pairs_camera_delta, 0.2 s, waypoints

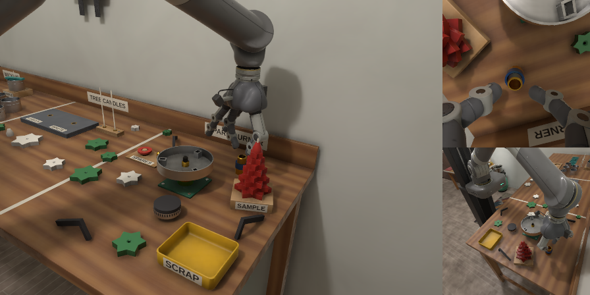R 56 -7 842, -4 90 43, -60 -37 71, 37, tips 0 -32 176, 30 111 167, 0 28 178, -30 112 167. Camera 1239, 5 -90 -43

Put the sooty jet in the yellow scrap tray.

position x=-8 y=-32 z=-21 rotation rx=+0.2 ry=+3.5 rz=+2.0 grip=+1 thumb thumb_x=+0 thumb_y=+1 thumb_z=+1 index index_x=+0 index_y=+11 index_z=-8 middle middle_x=+0 middle_y=+1 middle_z=+0 ring ring_x=+0 ring_y=+11 ring_z=-8
